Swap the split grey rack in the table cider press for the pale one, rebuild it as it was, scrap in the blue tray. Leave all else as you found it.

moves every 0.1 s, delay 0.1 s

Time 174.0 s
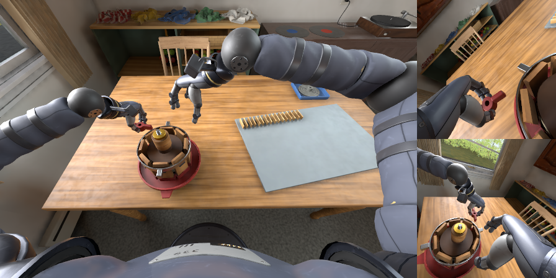C553 R485575333477596482427495568068t515505624i523589626m506588625r490540566l478539559e591542310 L434607347500600501484501401023t515477624i523438625m506439625r490458557l478459551e370567269

R543493521e530505483 L526458476499484500500
R541494520e526506484 L527458476499484500500
R536495517500500500500e519504487 L528459475499484500500
R529495514e515502489 L528460475499484500500e527479543
R520497509 L528463475499484500500e530464542
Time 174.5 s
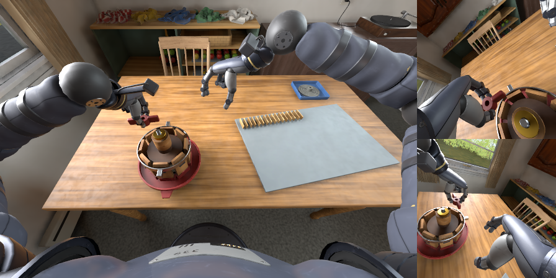C553 R507572343477596482427495568068t515505624i523589626m506588625r490540566l478539559e606544301 L449585334501600501514501401023t515477624i523438625m506439625r490458556l478459551e378565284

R512498506 L529468474499486500500e530451537
R507499503 L527480476499488501500e525447526
L520497481499490501500e522461517
L513507488499494500500e514479509
L506510495e505492503
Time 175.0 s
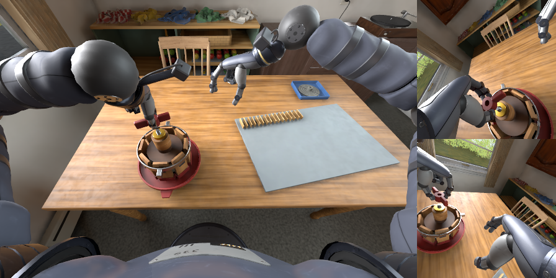C553 R512571345477596482427495568068t515505624i523589626m506588625r490540566l478539559e609544299 L462575322500600501537501407023t515477624i523438625m506439625r490458556l478459551e391542300

L501508499e500496499
L499504500499500500500
L500500499
hold
hold
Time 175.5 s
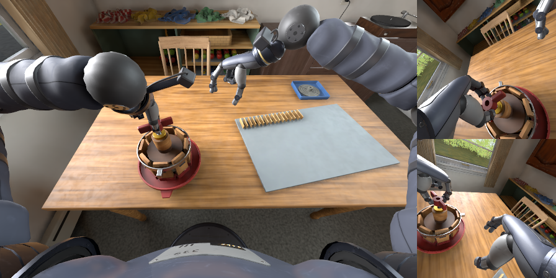C553 R512571345477596482427495568068t515505624i523589626m506588625r490540566l478539559e609544299 L463578321500600500538500407023t515477624i523438625m506439625r490458556l478459551e392540301

hold
L500500500499501499500e498495497
L500500500498502499500e496492495
L499499500498502500500e496491495
L500499500498502500500e497492496
L500499500e497492496
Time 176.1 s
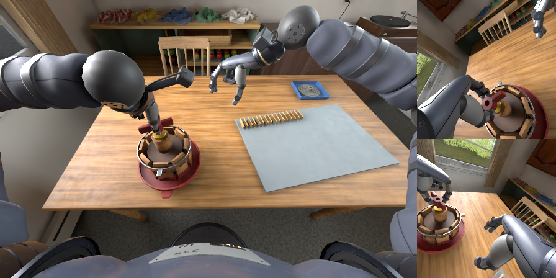C553 R512571345477596482427495568068t515505624i523589626m506588625r490540566l478539559e609545299 L463578321500600498536498407023t515477624i523438625m506439625r490458556l478459551e391538299

L500501499e498493497
L500501499500500499500e498495497
L500502499e498495497
L500503500e500495498
L500503500e500494498
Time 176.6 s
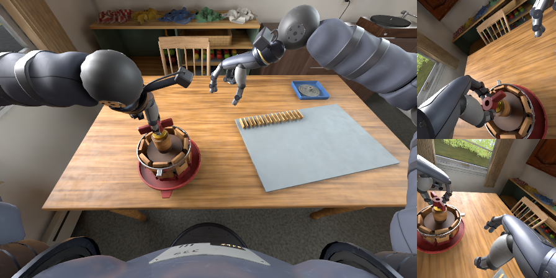C553 R512571345477596482427495568068t515505624i523589626m506588625r490540566l478539559e609544299 L463579321501600496535496406023t515477624i523438625m506439625r490458556l478459551e390534298

Le500494498
R500500500 L500501500
hold
hold
Lt500489498i499505499m500505498
Lt500499500i500500501m500500501
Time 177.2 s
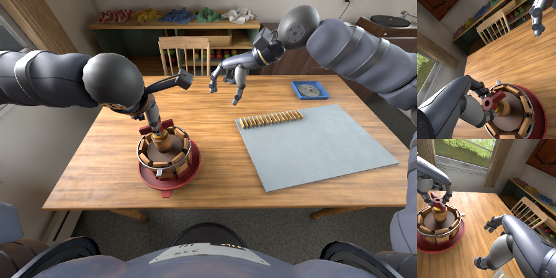C553 R512571346477596482427495568068t515505624i523589626m506588625r490540566l478539559e609544299 L463579321501600497534496406023t515477624i523438625m506439625r490458556l478459551e390532297

Lt500501500i500498500m500498500
L500502500t500502500i500497500m500497500
Lt500503499i500496499m500496499
Lt500506500i500490500m500488500r500501502l500501502
Lt500514500i500482500m500481500r501503503l500501504
